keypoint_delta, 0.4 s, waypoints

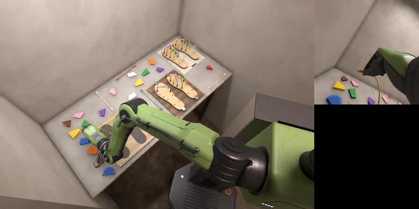R -353 931 366, -56 69 46, -47 -72 51, 0, tips 15 43 125, 16 57 127, 7 44 66, -10 42 59. Base. Camera 1105, 1 87 49, 100 -1 0

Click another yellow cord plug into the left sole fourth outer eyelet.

R414484500522511505514513498t500509497i502488496m500500500r500500500 B500500500
